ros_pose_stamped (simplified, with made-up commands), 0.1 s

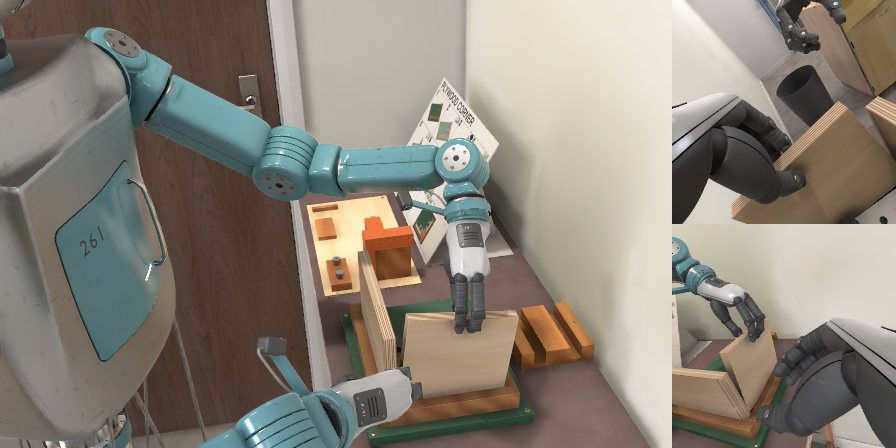R 456 -74 208, -23 79 -57, 96 29 0, 34, tips 15 22 125, 21 71 125, 4 71 125. L 560 107 171, -4 -20 -98, -24 95 -18, 13, tips 15 -33 124, 21 -61 125, 4 -61 125. Base. Camera 573 -736 816, -18 85 -50, 98 17 -8
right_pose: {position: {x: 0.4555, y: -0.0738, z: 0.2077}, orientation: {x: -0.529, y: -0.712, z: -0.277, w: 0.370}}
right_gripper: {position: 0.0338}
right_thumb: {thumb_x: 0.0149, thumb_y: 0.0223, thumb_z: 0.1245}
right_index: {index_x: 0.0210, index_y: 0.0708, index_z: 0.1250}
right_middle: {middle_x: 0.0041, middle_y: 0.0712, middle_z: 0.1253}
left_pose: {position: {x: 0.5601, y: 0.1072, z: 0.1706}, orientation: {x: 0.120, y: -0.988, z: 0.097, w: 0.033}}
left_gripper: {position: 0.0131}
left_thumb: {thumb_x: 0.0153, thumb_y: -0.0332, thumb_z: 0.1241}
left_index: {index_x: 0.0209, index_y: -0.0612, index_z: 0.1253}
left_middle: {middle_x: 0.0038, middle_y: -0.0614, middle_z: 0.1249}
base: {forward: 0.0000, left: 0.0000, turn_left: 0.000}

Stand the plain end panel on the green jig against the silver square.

right_pose: {position: {x: 0.4554, y: -0.0737, z: 0.2077}, orientation: {x: -0.529, y: -0.712, z: -0.277, w: 0.370}}
right_gripper: {position: 0.0335}
right_thumb: {thumb_x: 0.0154, thumb_y: 0.0220, thumb_z: 0.1238}
right_index: {index_x: 0.0211, index_y: 0.0711, index_z: 0.1250}
right_middle: {middle_x: 0.0042, middle_y: 0.0713, middle_z: 0.1260}
left_pose: {position: {x: 0.5557, y: 0.1067, z: 0.1675}, orientation: {x: 0.118, y: -0.988, z: 0.094, w: 0.015}}
left_gripper: {position: 0.0005}
left_thumb: {thumb_x: 0.0158, thumb_y: -0.0510, thumb_z: 0.1181}
left_index: {index_x: 0.0203, index_y: -0.0493, index_z: 0.1212}
left_middle: {middle_x: 0.0040, middle_y: -0.0569, middle_z: 0.1233}
base: {forward: 0.0000, left: -0.0001, turn_left: 0.000}
